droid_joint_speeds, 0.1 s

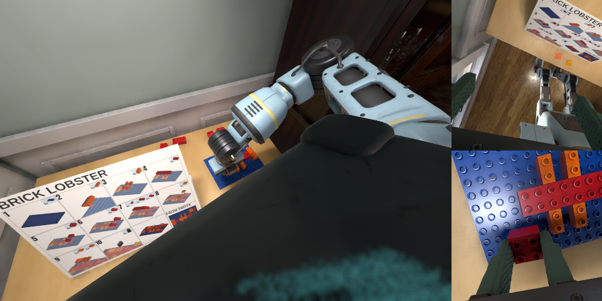R joints 112 41 -125 120 -119 70 -85, 397 -227 61, 13 -17 -98, -11 -98 15, 30. L joints 11 140 44 84 -40 112 -150, 371 332 633, 0 0 -100, 0 -100 0, 110. Torso joints 447. Base. Head -35 54. Camera 150 -42 611, 48 -34 -81, -58 -82 0

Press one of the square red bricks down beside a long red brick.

[0.01, -0.02, 0.00, 0.00, -0.02, 0.04, 0.05, 1.00, 0.00, 0.00, 0.00, 0.00, 0.00, 0.00, 0.00, 0.00, 0.000, 0.000, 0.000, 0.00, 0.00, 0.00]
